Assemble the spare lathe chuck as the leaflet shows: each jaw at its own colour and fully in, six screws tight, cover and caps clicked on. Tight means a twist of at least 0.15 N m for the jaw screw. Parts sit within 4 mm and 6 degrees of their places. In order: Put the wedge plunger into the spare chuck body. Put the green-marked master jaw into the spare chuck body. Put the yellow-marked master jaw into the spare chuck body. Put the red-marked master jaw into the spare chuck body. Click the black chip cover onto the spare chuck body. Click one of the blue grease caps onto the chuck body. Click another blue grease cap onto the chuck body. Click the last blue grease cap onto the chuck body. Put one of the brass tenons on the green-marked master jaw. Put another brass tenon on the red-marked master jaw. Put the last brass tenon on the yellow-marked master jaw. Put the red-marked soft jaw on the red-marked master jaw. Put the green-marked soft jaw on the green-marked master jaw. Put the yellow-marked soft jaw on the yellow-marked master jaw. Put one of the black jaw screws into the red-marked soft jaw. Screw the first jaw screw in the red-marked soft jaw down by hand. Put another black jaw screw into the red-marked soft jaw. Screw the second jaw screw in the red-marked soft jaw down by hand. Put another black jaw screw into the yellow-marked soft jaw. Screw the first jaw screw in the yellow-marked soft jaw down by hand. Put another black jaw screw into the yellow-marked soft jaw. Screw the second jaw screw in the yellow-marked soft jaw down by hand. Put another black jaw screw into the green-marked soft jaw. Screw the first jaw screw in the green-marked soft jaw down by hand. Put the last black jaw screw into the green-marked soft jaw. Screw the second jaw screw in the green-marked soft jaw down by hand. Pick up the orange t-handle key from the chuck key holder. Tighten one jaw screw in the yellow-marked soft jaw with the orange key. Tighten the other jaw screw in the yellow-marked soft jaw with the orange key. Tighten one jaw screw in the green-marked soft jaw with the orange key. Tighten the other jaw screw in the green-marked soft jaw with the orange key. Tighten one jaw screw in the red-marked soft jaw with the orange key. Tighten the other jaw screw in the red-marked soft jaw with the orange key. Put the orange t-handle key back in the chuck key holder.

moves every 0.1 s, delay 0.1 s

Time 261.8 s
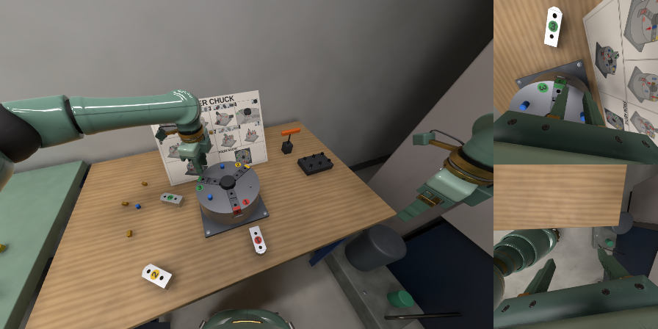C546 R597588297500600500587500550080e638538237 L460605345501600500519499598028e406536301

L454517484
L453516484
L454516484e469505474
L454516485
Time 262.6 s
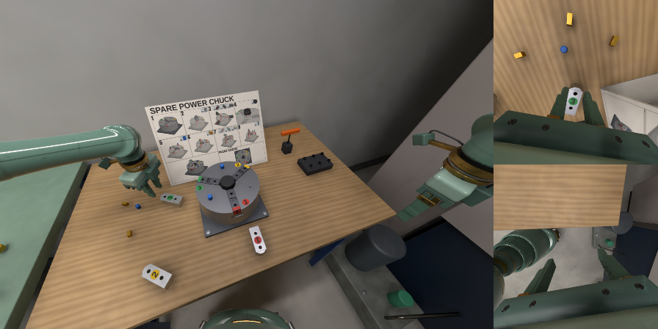C546 R597588297500600500587500550080e638538237 L419620332500600500519500598028e378544278

L459514486
L467511489
L480507493
L492503497
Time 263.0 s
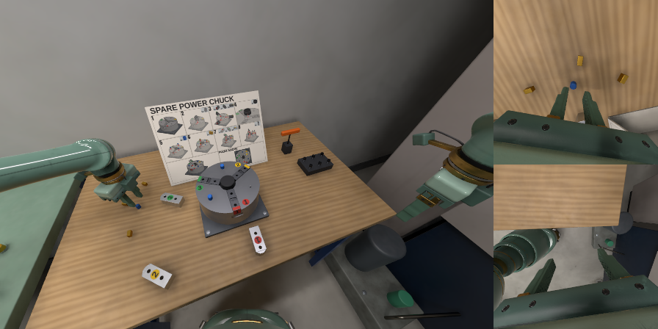C546 R597588297500600500587500550080e638538237 L403626327500600500519500598028e371546268

hold
hold
L501500500
L502506499
L503512497
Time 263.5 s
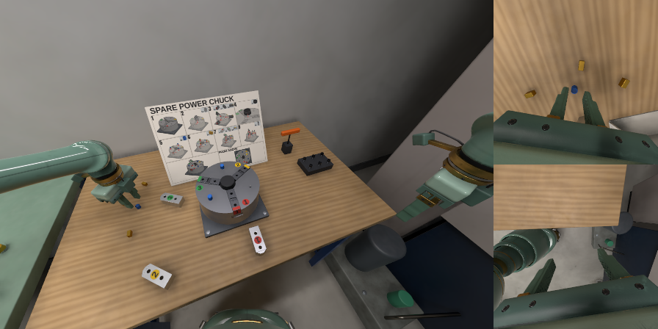C546 R597588297500600500587500550080e638538237 L402626326500600499519501598028e370546266

L503514498
L501514499501500499500
L500508500
hold
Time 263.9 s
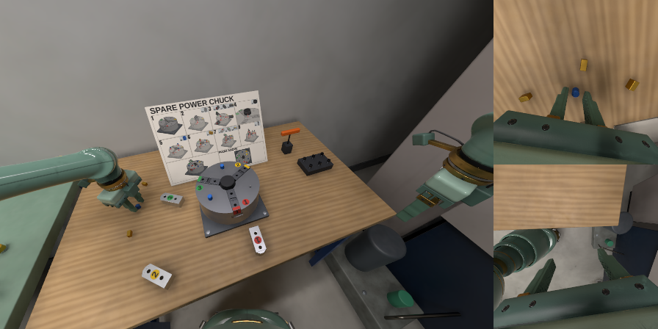C546 R597588297500600500587500550080e638538237 L403632326500600500519500598028e371548267

hold
L500500500500500500472
hold
hold
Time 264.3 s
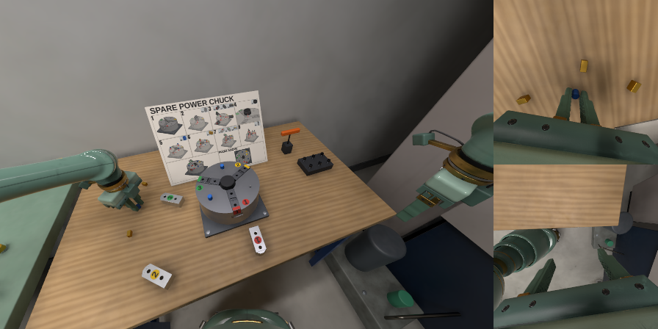C546 R597588297500600500587500550080e638538237 L403633326501600500519500598013e371549267

hold
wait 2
L501484499
L504469500
L515460500500500501500e499484501
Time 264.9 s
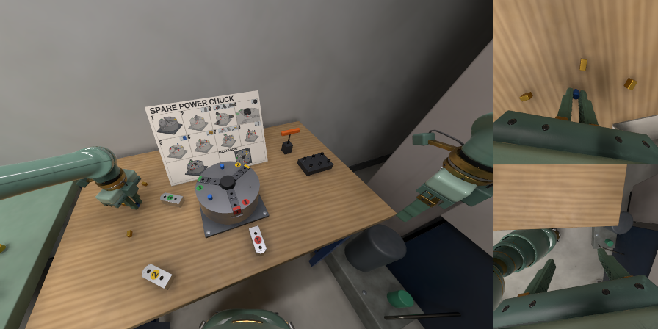C546 R597588297500600500587500550080e638538237 L403628326501600501519499598013e371548266

L527461500e503484508
L540469501e509488517
L548480502e514492524
L553486502e520493531
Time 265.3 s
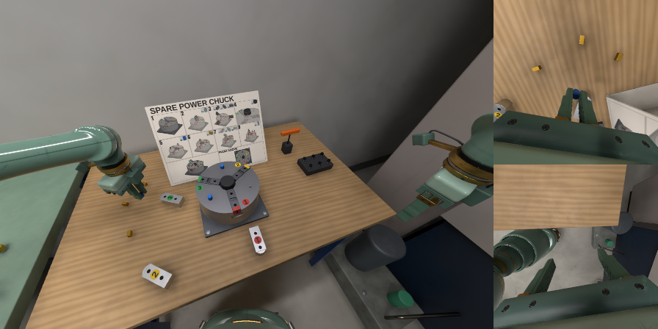C546 R597588298500600500587500550080e638538238 L417614326499600501519499598013e372542269

L553489502
L552490502
L553490502
L553490502500500500500
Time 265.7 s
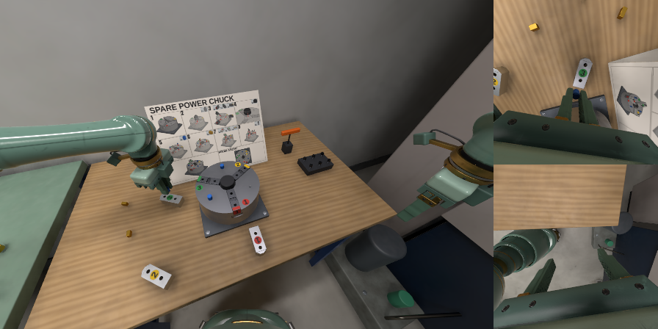C546 R597587297500600500587500550080e638538237 L440609327499600501519500598013e382538283

L553490502
L553491502
L552491502
L552490502
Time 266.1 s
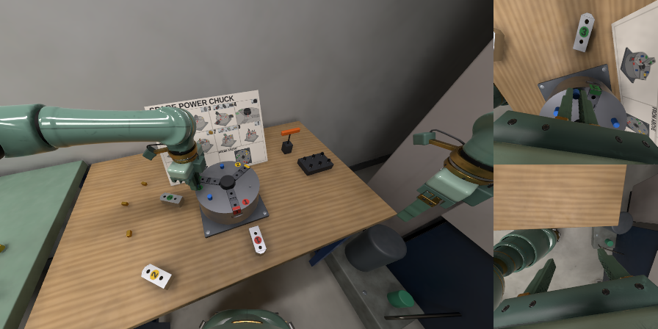C546 R597587297500600500587500550080e638537237 L463605328499600500519500598013e397535296

L553490501
L554490502
L553490502
L552491502
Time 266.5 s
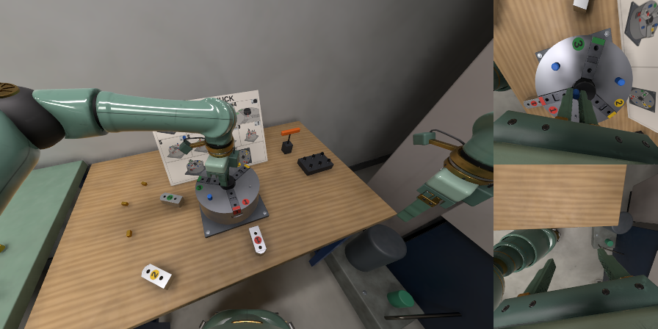C546 R597587297500600500587500550080e638537237 L486601329499600500518500598013e417533305

L548495502
L530506501
L511516500
L501513500
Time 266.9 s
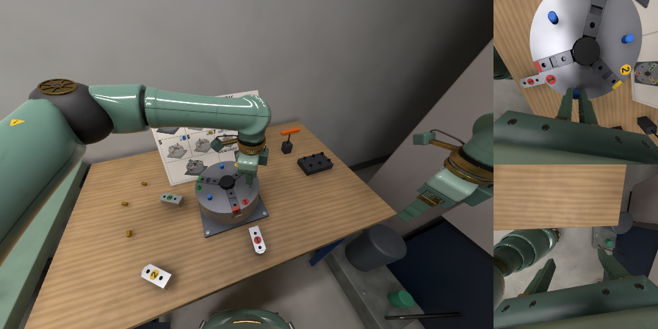C546 R597588297500600500587500550080e637537237 L503601329499600500518500598013e435532308

hold
hold
hold
L499500500
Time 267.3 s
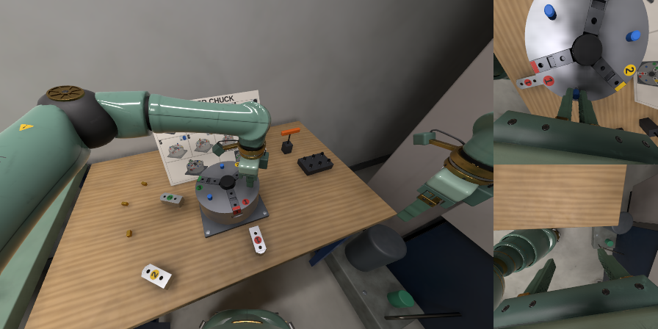C546 R597587297500600500587500550080e638538237 L503604329499600501519500598013e435535308

L499502500500500499500
L500503500
L500503500
L500503500
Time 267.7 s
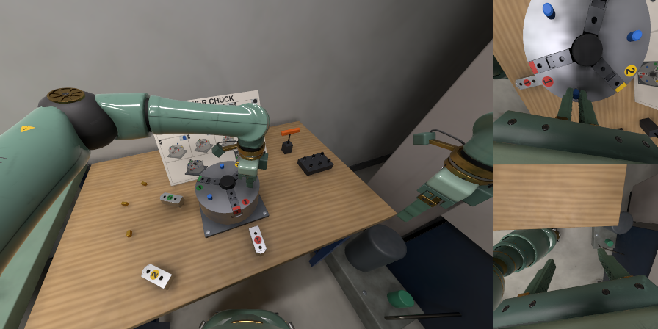C546 R597587297500600500587500550080e638538237 L503605329500600501518499598013e435536308

L500504499
L500505499
L500506500
L500505500
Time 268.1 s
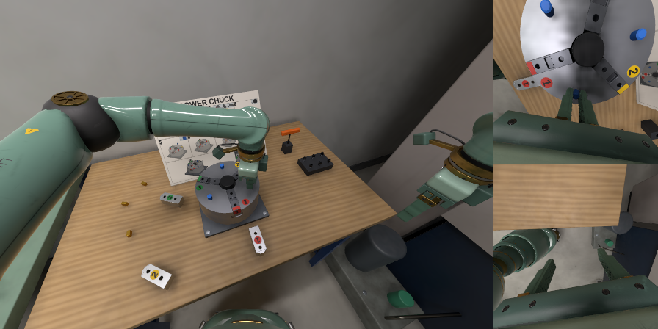C546 R597587297500600500587500550080e638538237 L503607329500600501519499598013e435537308

L500505500
L499505500
hold
L500504500
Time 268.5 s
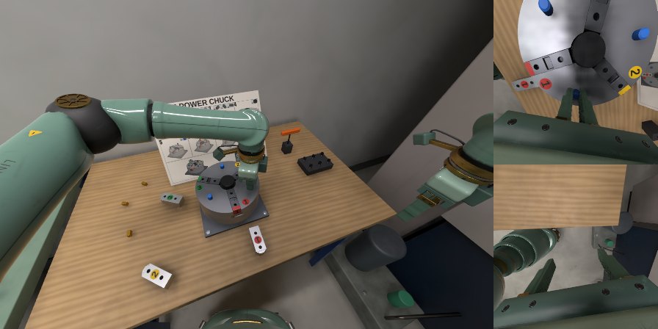C546 R597587297500600500587500550080e638538238 L503608330500600501519499598013e435538308

hold
hold
L500500500
hold
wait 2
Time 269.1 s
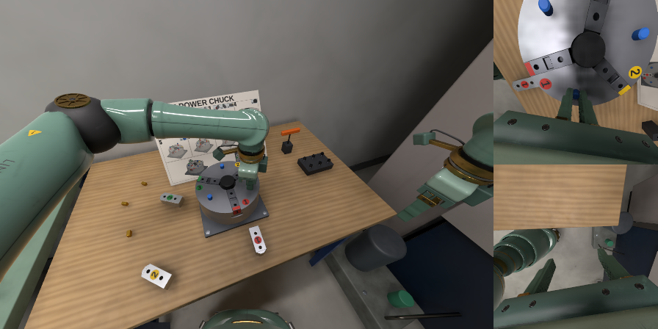C546 R597587297500600500587500550080e638538237 L503608329500600500519499598013e435538308

hold
hold
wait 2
L500500499500500500514
L500500499500500500510
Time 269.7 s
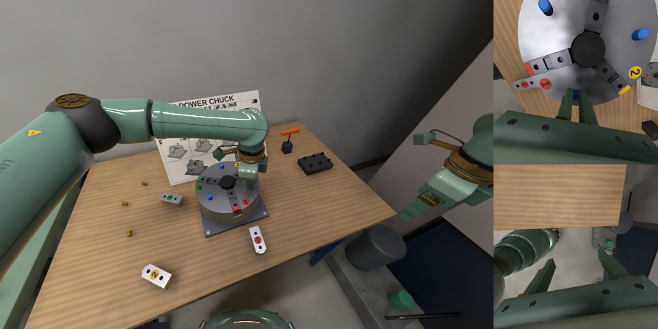C546 R597587297500600500587500550080e638538237 L503608329500600501519499598014e435538308

hold
L500499500
L500496500
L499486500
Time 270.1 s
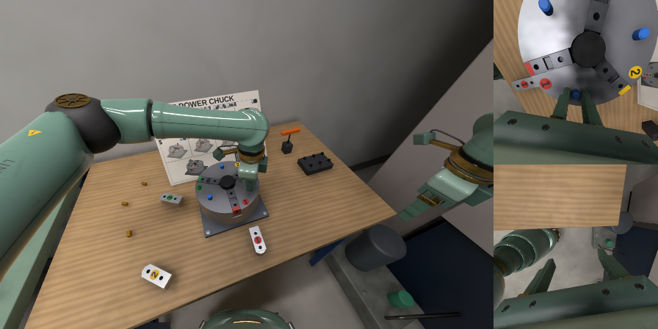C546 R597587297500600500587500550080e638538237 L503607329500600501519499598023e435538308

L494479500
L476485499
L458495499500499500500
L449503499499498500500
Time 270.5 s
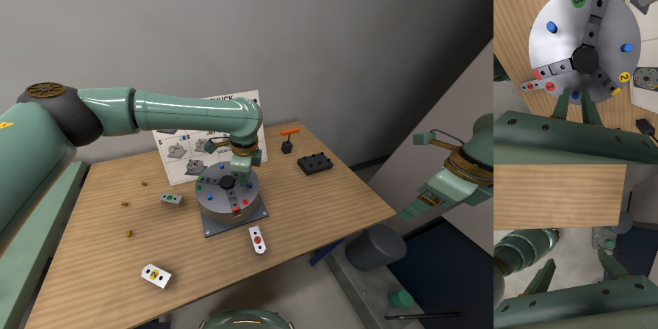C546 R597587297499600500587500550080e637538237 L496601329500600501518499598023e430533307

L448507499499498500500
L449510499
L448510499500498500500
L448510499
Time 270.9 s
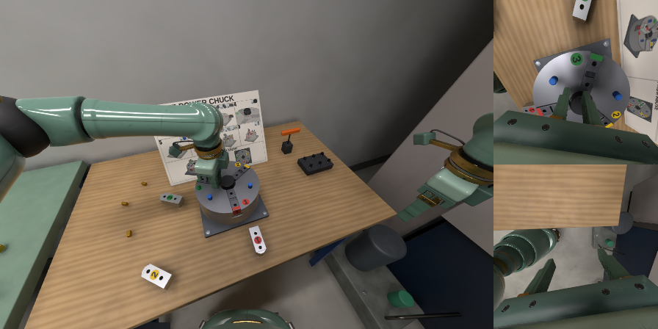C546 R597587297499600500587500550080e638538237 L474604329501600500516499599023e410535302

L448509499499498501500
L449509499
L449509499500499501500
L448509499500498500500
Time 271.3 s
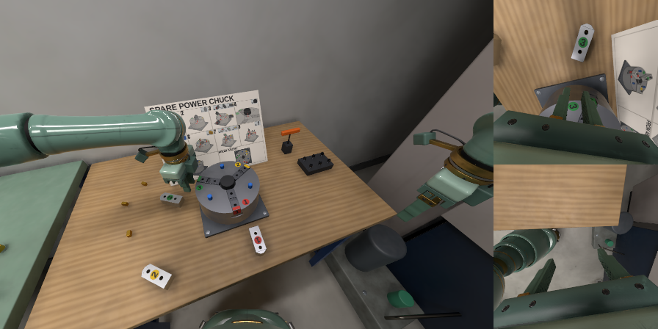C546 R597587297500600500587500550080e638538237 L451609329501600500514500599023e393538293

L448509499
L449509499500498501500
L449509500
L449509499500498500500
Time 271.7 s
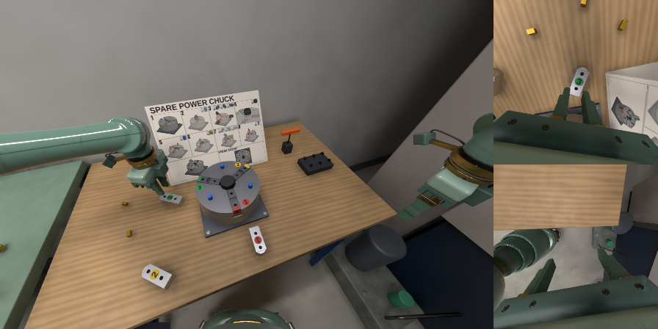C546 R597587297500600500587500550080e638538237 L429613329500600500511500599023e380541281

L449509499500498500500
L449509500
L449510500500499501500e488501479
L450513499500498501500e490500481
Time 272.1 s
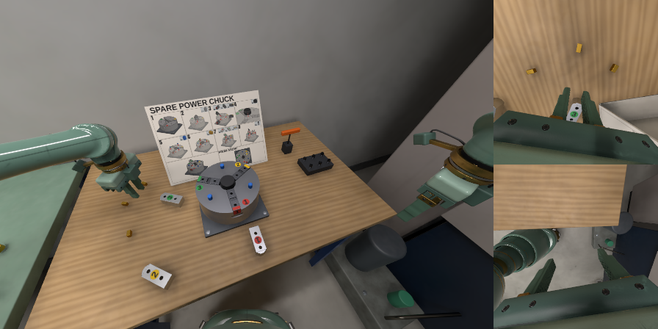C546 R597587297500600500587500550080e638538237 L407617329501600500509500600023e372544270

L456516500
L470521500500499500500
L485522500
L495514500
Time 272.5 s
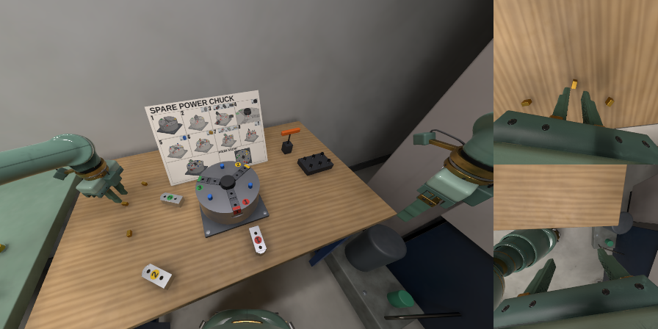C546 R597587297500600500587500550080e638538237 L390625329501600499507501600023e369545264

hold
hold
hold
L500504497501501501500
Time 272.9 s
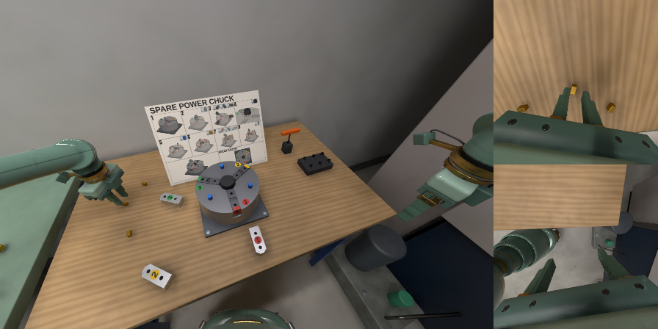C546 R597587297500600500587500550080e638538237 L390627329501600500507500600023e369546265

L501508495501503501500
L501510496
L500509498
L500506500
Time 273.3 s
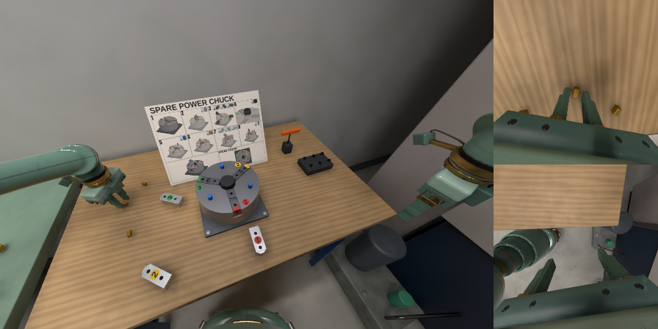C546 R597587297500600500587500550080e638538237 L390631328500600500510500600023e369547264

L500502500
hold
L500499499500500500477
hold
hold
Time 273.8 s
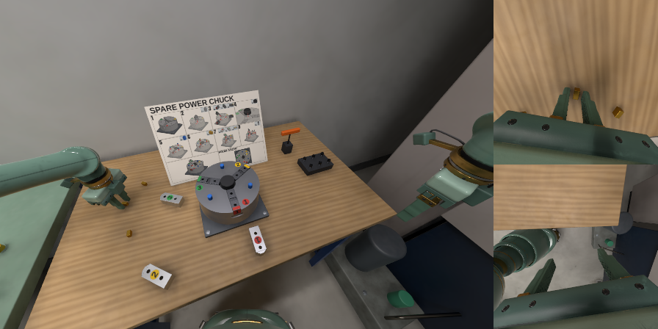C546 R597587297500600500587500550080e638538237 L390632328500600500510500600023e369548264

hold
hold
hold
L501485500
L504470501500498500500
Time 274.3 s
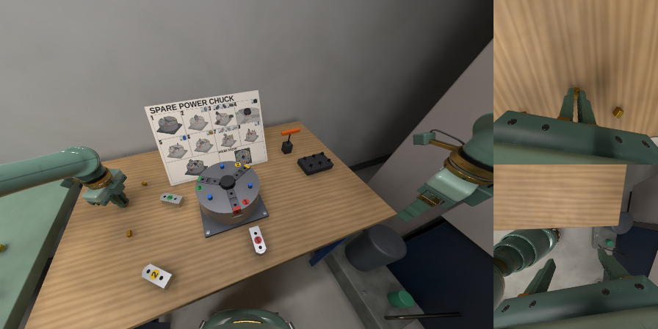C546 R597587297500600500587500550080e638538237 L390632328500600500510500600009e369548264

L514461501500492499500
L526460502500486499500
L539469504500480500500
L548480505499475500500e510490521
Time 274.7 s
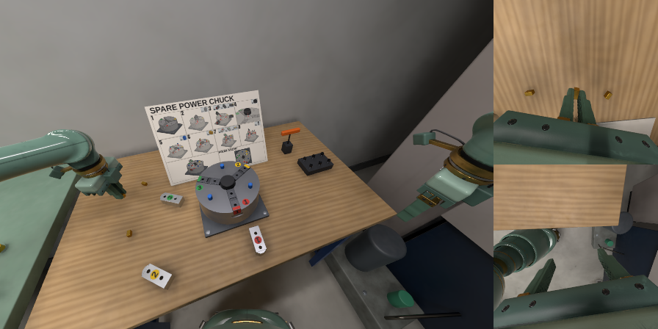C546 R597587297500600500587500550080e638538237 L396617328500600501498499600009e368543263

L552487506499472499500e515490528
L553489506500472499500e518491529
L553490505500472500500e520491529
L552491505500472500500e523490530
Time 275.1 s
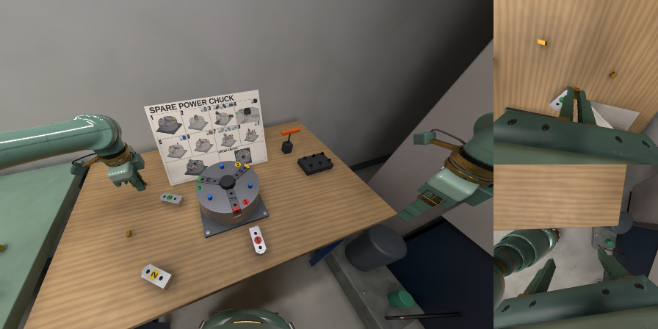C546 R597587297500600500587500550080e638537237 L417610331500600501459499591009e374539274

L552491505500472499500
L553490505500471499500
L552490505500471499500
L551491505500472500500
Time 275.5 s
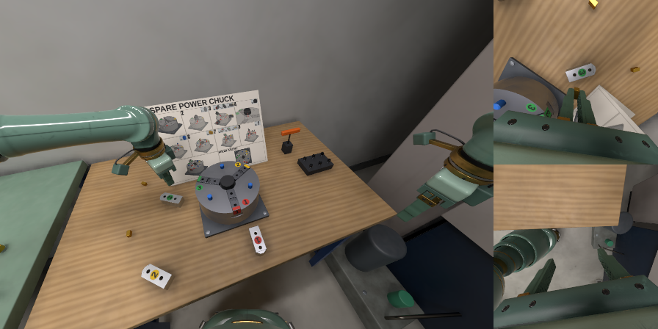C546 R597587297500600500587500550080e638537237 L441606333499600502425499566009e386535287

L551491505500473500500
L549492505500474500500
L537497504500480499500
L523502502500487499500
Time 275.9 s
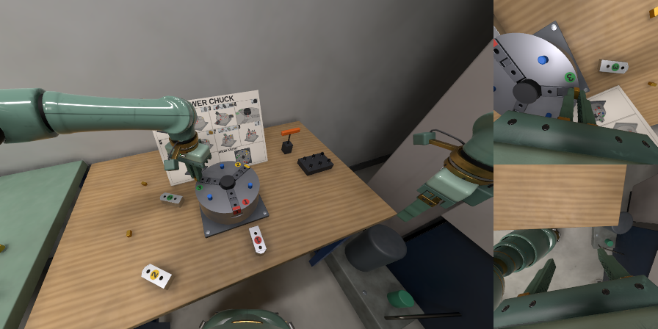C546 R597587297500600500587500550080e638537237 L460603335499600501406498535009e403529299

L510503501500493499500
hold
hold
hold
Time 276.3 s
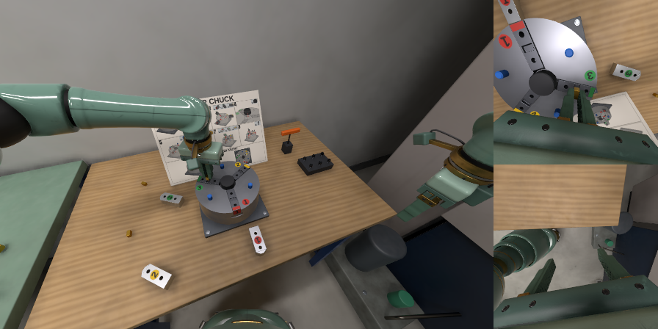C546 R597587297500600500587500550080e638537237 L469603336499600501402499518009e409529301

L500500499
L500502499
L499503499
L499503499
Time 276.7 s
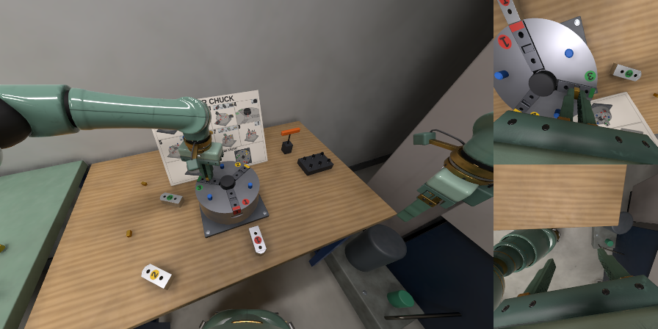C546 R597587297500600500587500550080e638538237 L469604336499600501402499519009e408529301

L499503500
L500504500
L500504500
L500504500
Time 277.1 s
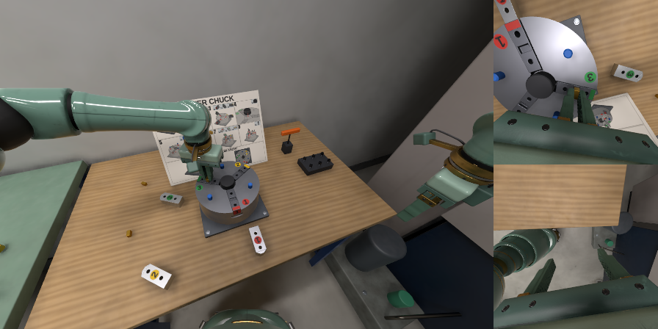C546 R597587297500600500587500550080e638538237 L469606336499600501402499519009e408530301

L500504499
L500504499
hold
hold
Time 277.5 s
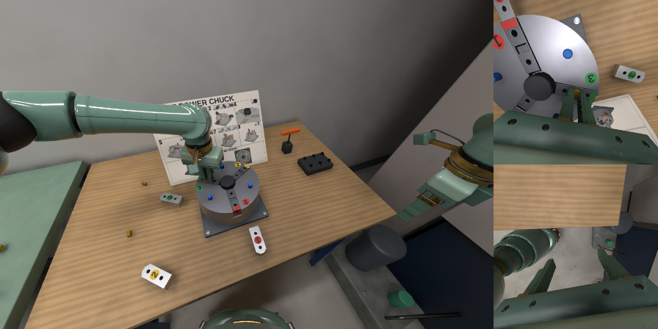C546 R597587297500600500587500550080e638538237 L469607336499600501402499519009e408531301

L500500500
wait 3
L500500499500500500515
L500500499500500500508
hold
hold
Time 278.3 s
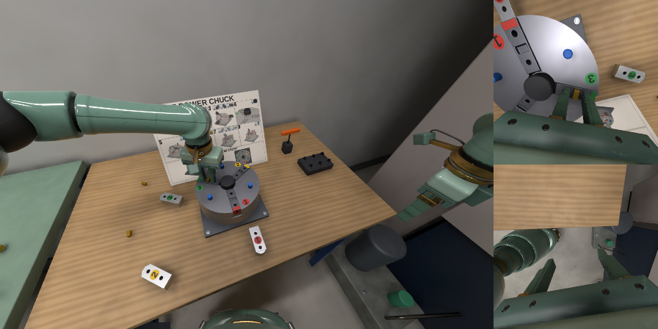C546 R597587297500600500587500550080e638538237 L469607336499600501402499519022e409531301

L499494500
L498482499
L491479494500498500500
L475493486500494500500
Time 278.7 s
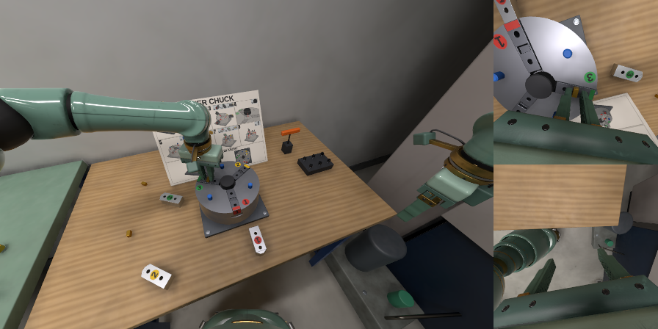C546 R597587297500600500587500550080e638537237 L468604336499600501402499519017e408530301

L462509479499491500507
L456516476499490500500
L457518475499489500500
L458519475499489500500
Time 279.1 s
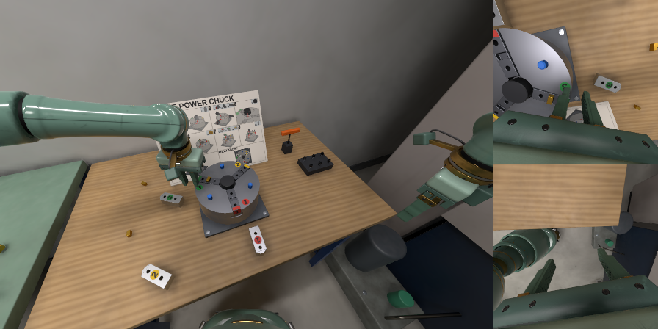C546 R597587297500600500587500550080e638538237 L454605328500600501400500507024e395529293

L457519475500489500500
L457519476500489500500
L458518476499490500500
L458519476499490501500
